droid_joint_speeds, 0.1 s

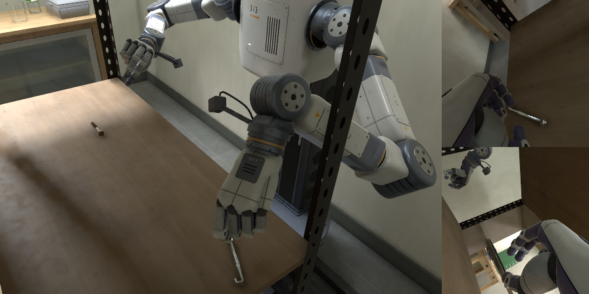R joints 42 70 -59 133 -47 -10 85, 491 -105 927, 77 45 -46, 3 69 72, 24, tips 15 28 124, 24 67 125, 6 66 125, -10 40 66, -22 39 59. L joints 30 50 -8 112 34 -100 38, 538 412 855, -2 4 -100, -92 -40 0, 18, tips 17 -24 106, 17 -69 108, 6 -44 75, -10 -40 67, -21 -39 60. Torso joints 551. Camera 787 706 1279, -48 -67 -56, -81 58 1

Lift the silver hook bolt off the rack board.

[-0.01, 0.00, 0.01, 0.00, -0.01, 0.00, 0.01, 0.75, 0.000, 0.000, 0.000, 0.000, 0.000, 0.000, 0.000, 0.000, 0.000, 0.000, 0.000, 0.000, 0.000, 0.000, 0.000, -0.22, -0.06, -0.04, -0.09, -0.18, 0.25, 0.05, 0.82, 0.000, 0.000, 0.000, 0.000, 0.000, 0.000, 0.000, 0.000, 0.000, 0.000, 0.000, 0.000, 0.000, 0.000, 0.000, 0.000]
